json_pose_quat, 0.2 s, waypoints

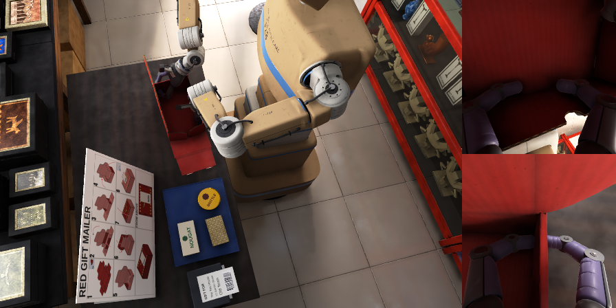R 508 -105 26, 71 5 -70, 9 -100 2, 7, tips 0 -12 126, 0 12 129. L 384 5 13, 15 -35 -92, 8 -93 37, 45, tips 0 31 130, 0 -30 130. Base. Camera 441 700 1191, -13 -38 -92, -97 23 4
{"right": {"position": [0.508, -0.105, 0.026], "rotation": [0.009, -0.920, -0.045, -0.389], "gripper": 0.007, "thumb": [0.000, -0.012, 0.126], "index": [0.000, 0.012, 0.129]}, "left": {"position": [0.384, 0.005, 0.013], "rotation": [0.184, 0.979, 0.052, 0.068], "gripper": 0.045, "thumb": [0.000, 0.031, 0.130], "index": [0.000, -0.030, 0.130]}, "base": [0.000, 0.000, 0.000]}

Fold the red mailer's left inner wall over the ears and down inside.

{"right": {"position": [0.507, -0.106, 0.015], "rotation": [0.003, -0.917, -0.045, -0.397], "gripper": 0.000, "thumb": [0.000, -0.007, 0.124], "index": [0.000, 0.006, 0.128]}, "left": {"position": [0.384, 0.005, 0.012], "rotation": [0.186, 0.979, 0.053, 0.069], "gripper": 0.047, "index": [0.000, -0.031, 0.131]}}
